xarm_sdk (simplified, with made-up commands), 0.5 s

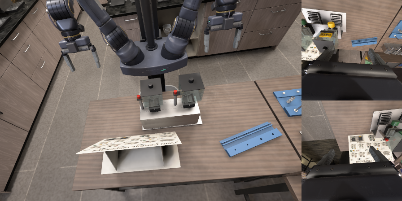R 378 -298 402, 34 0 -94, 0 100 0, 110. L 378 298 403, 34 1 -94, 0 100 1, 108. Base. Camera 896 22 832, -56 -7 -83, 6 99 -13
right.set_servo_cartesian([378.1, -298.4, 402.4, 179.9, 20.1, 179.9])
right.set_gripper_position(850)
left.set_servo_cartesian([377.9, 297.8, 402.8, 179.7, 20.1, -179.9])
left.set_gripper_position(833)
base.move(0.0, 0.0, 0.0)

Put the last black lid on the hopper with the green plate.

finish()
